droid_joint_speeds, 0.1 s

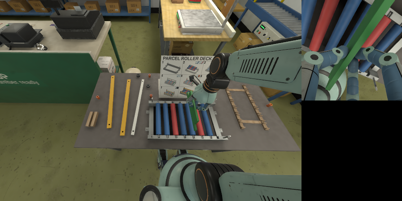R joints 3 -10 133 1 49 86, 281 -12 184, 0 1 -100, 0 -100 -1, 9, tips 0 -14 147, 9 7 145, -8 7 145. Torso joints 264. Base. Head 1 60. Camera 40 211 645, 50 1 -87, 2 -100 0

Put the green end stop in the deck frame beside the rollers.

[0.83, 0.11, 0.07, 0.17, -0.15, -0.94, 1.00, 0.000, 0.000, 0.000, 0.000, 0.000, 0.000, 0.000, 0.000, 0.000, 0.000, 0.000, 0.000, 0.00, 0.00, 0.00]
